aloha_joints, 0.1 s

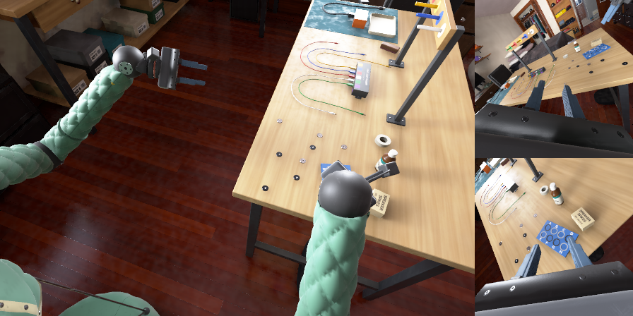R joints 53 14 -41 99 34 -84 -142, 901 58 155, 60 37 -71, 31 -93 -22, 53. L joints -2 42 28 127 -111 54 -55, 669 510 210, 91 -36 -20, -39 -61 -69, 35. Torso joints 541. Camera 519 -155 714, 22 55 -81, 93 -36 1
[-0.041, 0.732, 0.488, 2.218, -1.932, 0.948, -0.968, 0.32, 0.923, 0.245, -0.718, 1.730, 0.600, -1.465, -2.482, 0.48, 0.541]

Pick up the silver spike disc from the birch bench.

[0.002, 0.744, 0.390, 2.195, -1.963, 0.879, -1.111, 0.24, 0.963, 0.168, -0.778, 1.646, 0.561, -1.526, -2.451, 0.42, 0.542]
